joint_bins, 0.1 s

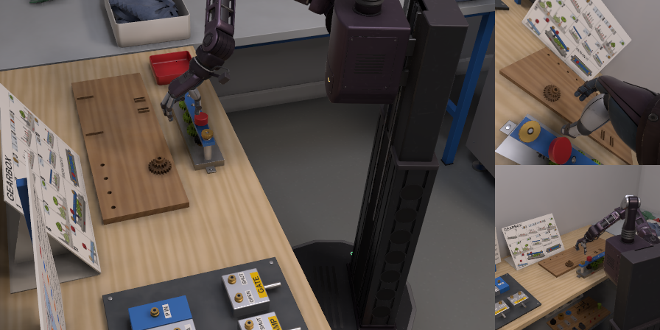R joints 109 20 -121 115 -125 56 -86, 481 21 150, 0 0 -100, 96 29 0, 56, tips 12 5 104, 19 74 106, 5 73 105, -9 34 53, -18 33 48. Torso joints 704. Base. Camera 362 1374 1131, -3 -76 -65, -100 1 3

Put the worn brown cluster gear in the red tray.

121 117 129 108 132 123 121 176 128 128 128 128 128 128 128 128 128 128 128 128 128 128 128 128 128 128 128
